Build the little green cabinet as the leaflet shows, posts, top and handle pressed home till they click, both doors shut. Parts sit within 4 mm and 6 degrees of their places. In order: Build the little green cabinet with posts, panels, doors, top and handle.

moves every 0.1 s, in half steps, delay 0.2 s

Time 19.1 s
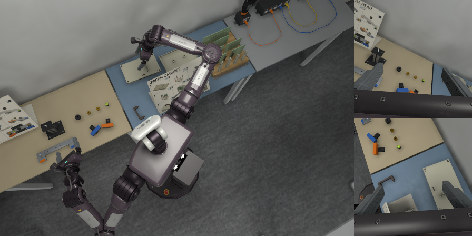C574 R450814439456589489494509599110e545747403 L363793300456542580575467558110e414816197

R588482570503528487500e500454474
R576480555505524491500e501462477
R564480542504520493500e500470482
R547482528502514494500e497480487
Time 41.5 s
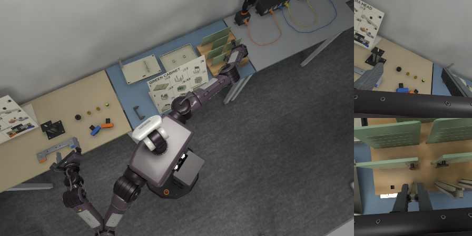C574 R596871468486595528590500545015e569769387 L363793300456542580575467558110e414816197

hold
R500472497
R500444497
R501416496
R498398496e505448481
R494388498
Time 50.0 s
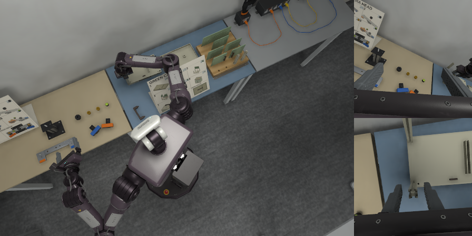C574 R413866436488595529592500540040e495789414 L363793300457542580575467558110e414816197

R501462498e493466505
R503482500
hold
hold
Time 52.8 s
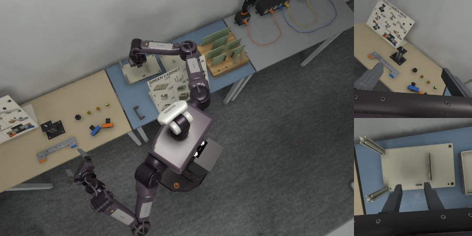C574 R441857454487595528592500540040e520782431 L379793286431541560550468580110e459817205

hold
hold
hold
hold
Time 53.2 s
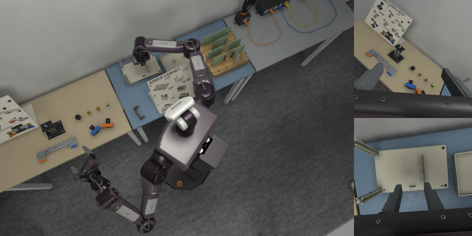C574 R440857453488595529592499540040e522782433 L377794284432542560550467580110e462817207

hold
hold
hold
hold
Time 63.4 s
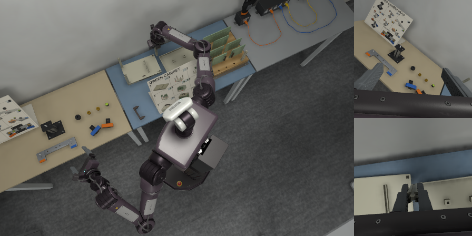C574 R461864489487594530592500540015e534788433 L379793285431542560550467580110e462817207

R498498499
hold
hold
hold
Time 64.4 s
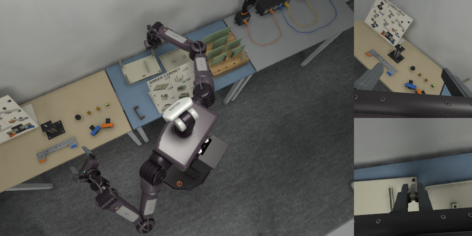C574 R459865490487594530592500540015e532788433 L379793285431542560550467580110e462817207

R495504509
R490508518
R490512515
R494514508
R499516502
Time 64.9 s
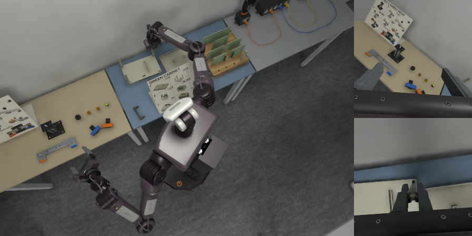C574 R457867492487594530592500540015e528789432 L379793285431542560550467580110e462817207

R504516498
R504516498
R503514497
hold
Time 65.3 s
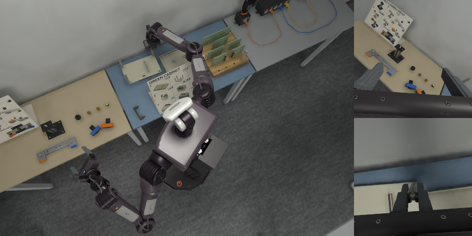C574 R457871493487594530592500540015e527790432 L379793285431542560550467580110e462817207

R501500498
R501498498
hold
hold
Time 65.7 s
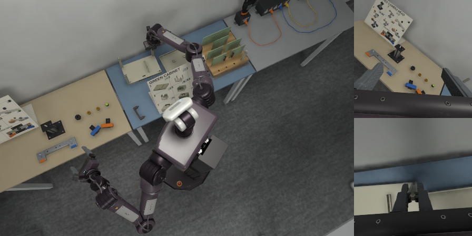C574 R457873493487594530592500540015e527791432 L379793285431542560550467580110e462817207

R501506498
R501514498
R501518498
R503514497
R504516498
hold
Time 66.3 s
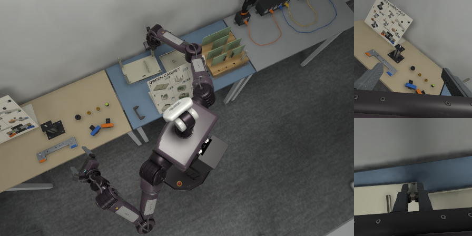C574 R456874493487594531592500540015e526792431 L379793285431541560550467580110e462817207

R503516500
hold
hold
R503506500
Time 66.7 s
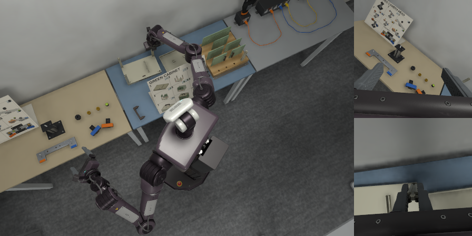C574 R457875493487594531592500540015e526792431 L379793285431542560550467580110e462817207

R503500500500500500525
R501498498
hold
hold
hold
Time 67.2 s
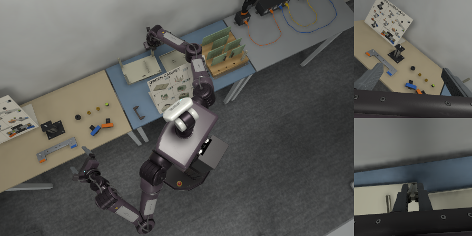C574 R456875493487594531592500540015e526792432 L379793285431542560550467580110e462817207

hold
hold
hold
R504474498
R506448499
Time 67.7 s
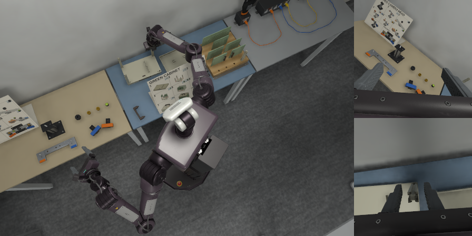C574 R456875493487594531592500540040e526792432 L379793285431542560550467580110e462817207

R517424501
R537416502
R566430508
R593456513
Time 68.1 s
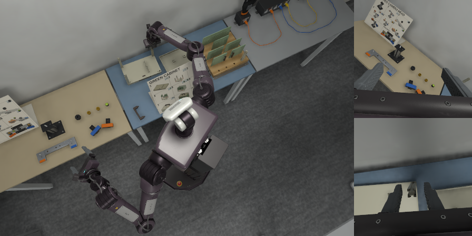C574 R460860494487594531592500540040e533786433 L379793285431542560550467580110e462817207

R605476515500498500500
R608490517
R608496517
R607496516
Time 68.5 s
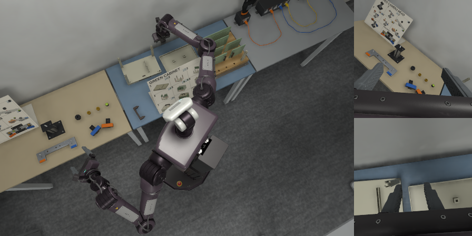C574 R482854497486594531591500540040e551782433 L379793285431542560550467580110e462817207

R606494513500498500500
R608494512
R609496507
R610496506
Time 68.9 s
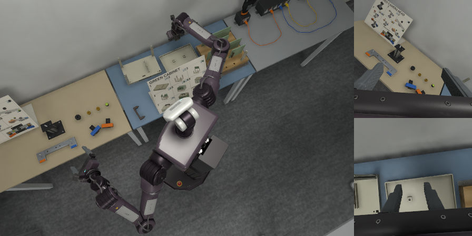C574 R502853501486594531591500541040e567776428 L379793285431542560550467580110e462817207

R609494500500498500500
R609494497
R609494494e548470464
R609496492
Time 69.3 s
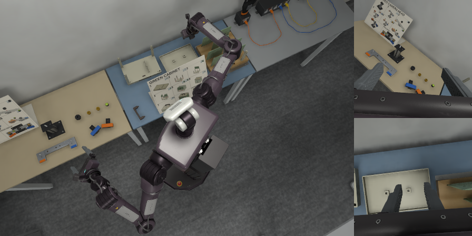C574 R526853502486594531591500542040e580768421 L379793285431542560550467580110e462817207

R607496488
R608496483500498500500
R608494480
R609494479e531474460
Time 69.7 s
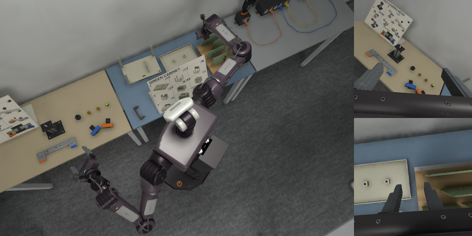C574 R553852500486594531590500543040e589761413 L379793285431542560550467580110e462817207

R607494475e529482462
R606496473502498501500
R605496471
R605496471
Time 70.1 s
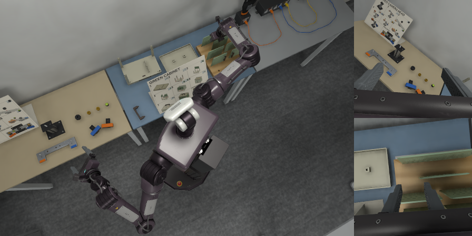C574 R577851495485594531590500543040e595756404 L379793285431542560550467580110e462817207

R606494473
R605494471e514498477
R605496471
R604498472500498500500
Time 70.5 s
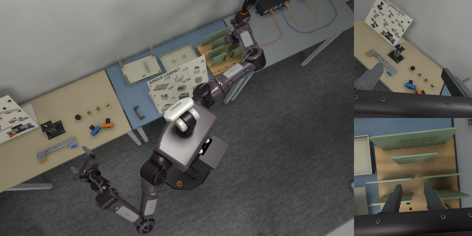C574 R600851490485594531590500544040e599753399 L379793285431542560550467580110e462817207

R597506474
R587520477
R562540482
R539556488501500498500
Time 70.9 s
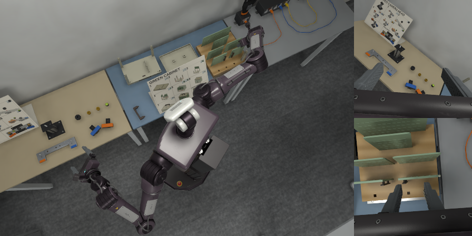C574 R619852485484594531590500545040e600756398 L379793285431542560550467580110e461817207

R518562494
R504560498
R498548499
R500532497
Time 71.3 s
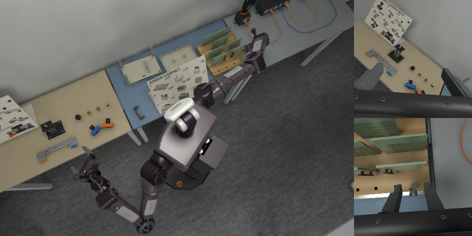C574 R627865483484594531589500545040e599765401 L379793285431542560550467580110e461817207

R500514497
hold
hold
R500498497
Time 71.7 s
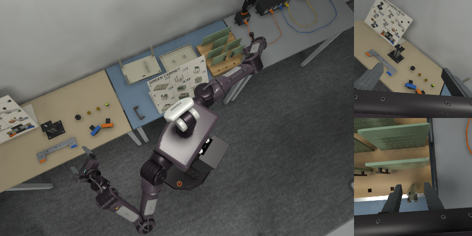C574 R626871483485594531589500545040e599768402 L379793285431542560550467580110e461817207

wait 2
R498500496
hold
R500498497
hold
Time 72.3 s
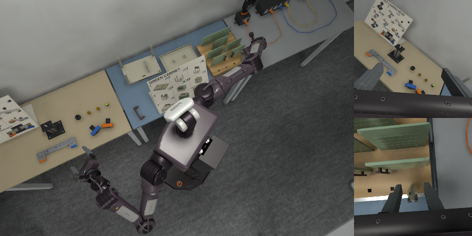C574 R626871483485594531589500545040e599768402 L379793285431542560550467580110e461817207

hold
R500498497500500500460
hold
hold
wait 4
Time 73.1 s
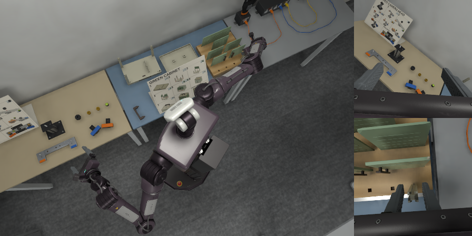C574 R626871483485594531589500545019e599768402 L379793285431542560550467580110e461817207

hold
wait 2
R498474499
R500446497
R501418496e508454478
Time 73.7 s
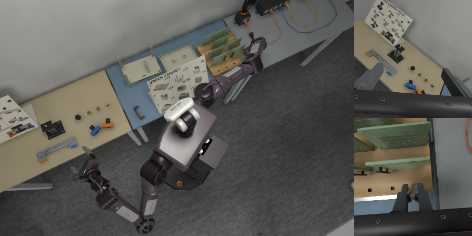C574 R626871483485594531589500545015e599766401 L379793285431542560550467580110e461817207

R498400499
R494392498
R485394496
R464404493
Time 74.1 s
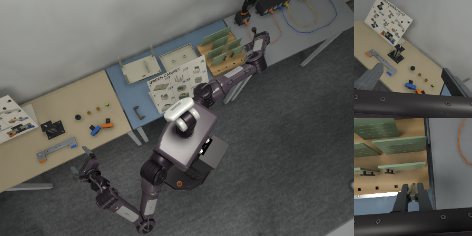C574 R626849483485594531590499544015e600754397 L379793285431542560550467580110e462817207

R441420490
R419448485
R403474482e506476461
R395490482
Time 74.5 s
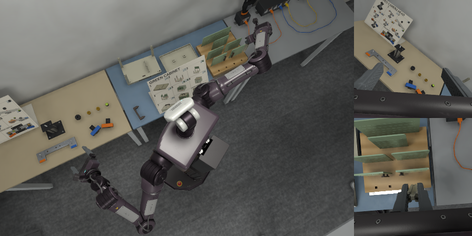C574 R614832481485594531590499545015e599741389 L379793285431542560550467580110e462817207

R393496481499502502500
R393502481
R393504481502502501500
R395508480
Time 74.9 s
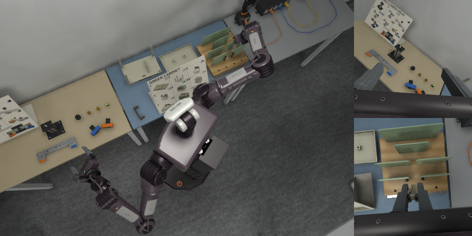C574 R594831478485594531590500544015e600739384 L379793285431542560550467580110e461817207

R396510481
R396512481
R396516481e497514526
R396520481499502502500e496524536
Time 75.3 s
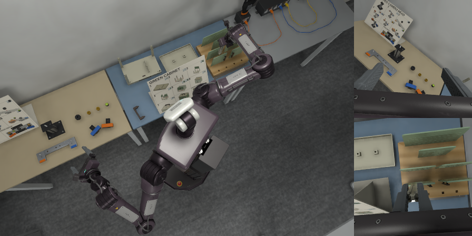C574 R570833474485594532590500543015e600740385 L379793285431542560550467580110e461817207

R398524482
R399526483500500500500
R400530482
R399532481
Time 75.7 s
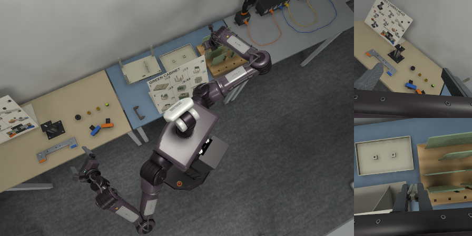C574 R545839470485594532591500542015e598745394 L379793285431542560550467580110e462817207

R402534480500502500500
R402534480
R402534480
R402534483
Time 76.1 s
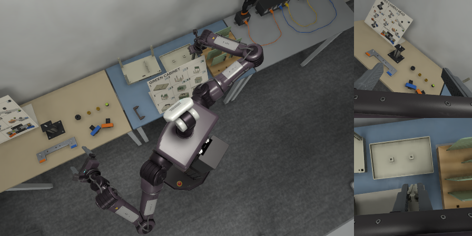C574 R525846466486594531591500541015e591753408 L379793285431542560550467580110e462817207

R402536483
R400536482502502501500
R403534482
R403534482
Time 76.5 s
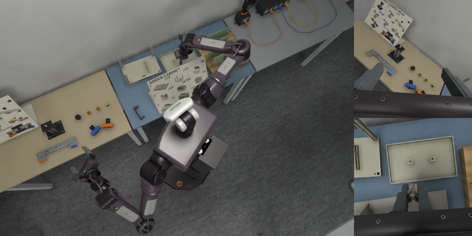C574 R503854463486594531591500541015e579767422 L379793285431542560550467580110e462817207

R406532481500502500500
R418530483
R431524486
R451516490
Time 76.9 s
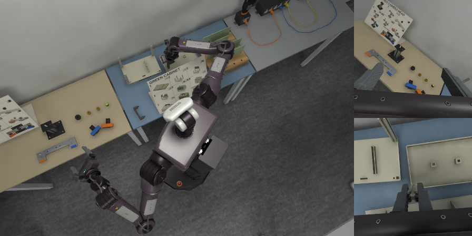C574 R480863459486594532592500540015e562783430 L379793285431542560550467580110e462817207

R470510493e464514506
R488504495
hold
hold
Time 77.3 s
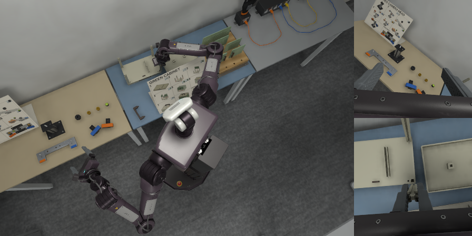C574 R472866457486594532592500540015e555787431 L379793285431542560550467580110e462817207

hold
hold
R502498501
hold
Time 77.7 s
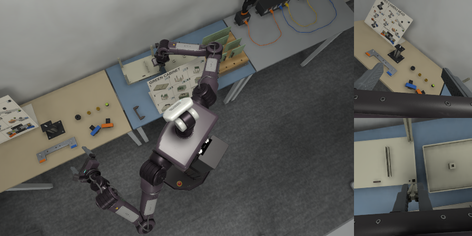C574 R472866457486594532592500540015e555787431 L379793285431542560550467580110e462817207

hold
R503498500
hold
R502500501
R495506512
R490512518
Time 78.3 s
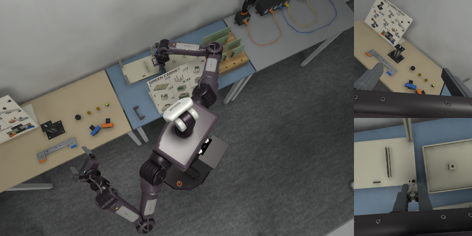C574 R472866458486594532592500540015e555787431 L379793285431542560550467580110e462817207

R491518514
R496522505
R503522500
R503518497
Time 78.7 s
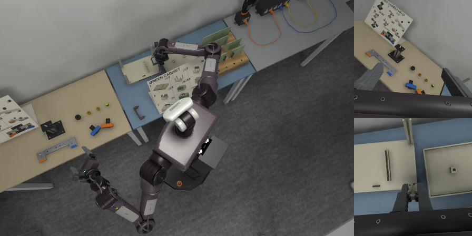C574 R470869461486594532592500540015e553789431 L379793285431542560550467580110e462817207

R503510497
hold
hold
R501506498
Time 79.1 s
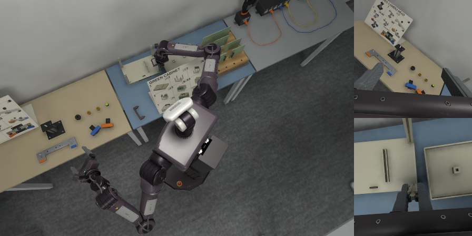C574 R471873461486594532592500540015e553790431 L379793285431542560550467580110e462817207

R501516498
R501518498
R501516498
hold
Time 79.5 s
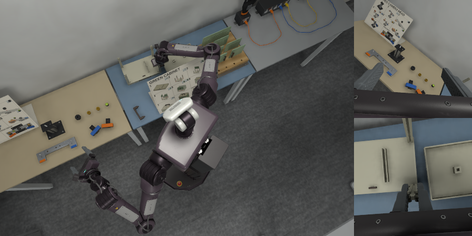C574 R470874461486594532592500540016e552791431 L379793285431542560550467580110e462817207

R503516500498500499500
hold
hold
R504508498
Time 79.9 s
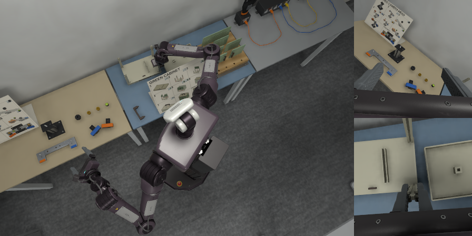C574 R470875461486594532592500540015e552791431 L379793285431542560550467580110e462817207

R504502498498500499525
R504500498
hold
hold
hold
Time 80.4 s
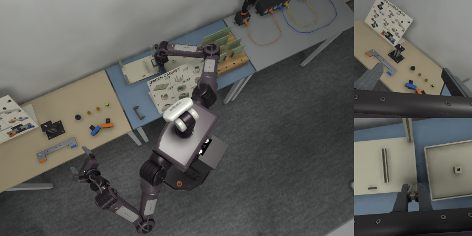C574 R470875461486594532592500540015e552791431 L379793285431542560550467580110e462817207

R501498498
hold
hold
R501474498
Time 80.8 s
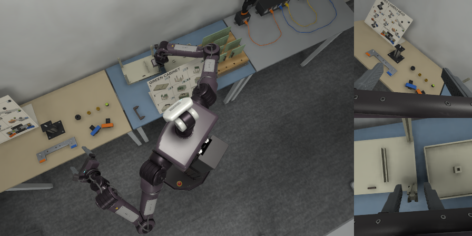C574 R471875461487594532592500540040e552791431 L379793285431542560550467580110e462817207

R500446500
R496418505
R493404512
R484400526e475474511
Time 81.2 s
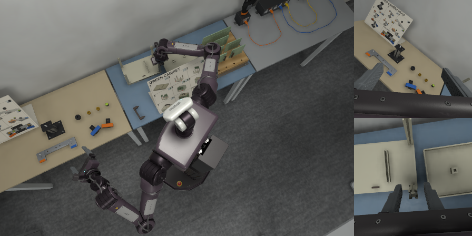C574 R470864461486594532592500540040e552788432 L379793285431542560550467580110e462817207

R476408538500500500500e463464513
R473422542e459460512
R475436536e461460509
R483454527e474464507
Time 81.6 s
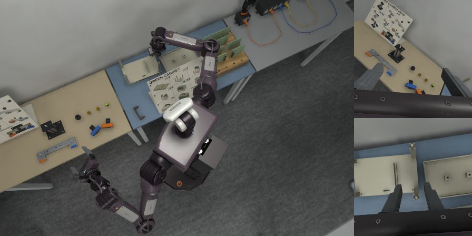C574 R465845469486594532592500540040e546781434 L379793285431542560550467580110e462817207

R490470518e483474504
R498484509e486488501
hold
hold
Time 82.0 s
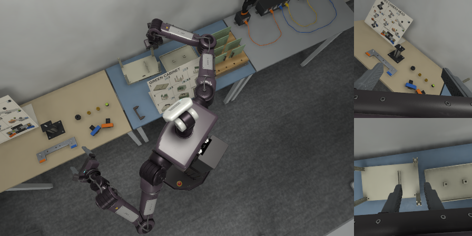C574 R462838473486594532592500540040e543775435 L379793285431542560550467580110e462817207

hold
hold
B499498506
B496496518
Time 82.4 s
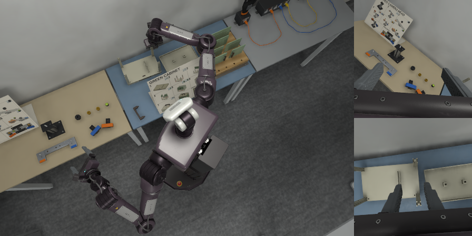C574 R462838473486594532592500540040e542775435 L379793285431542560550467580110e462817207

B493493532
B491490543
B490487553
B488485561
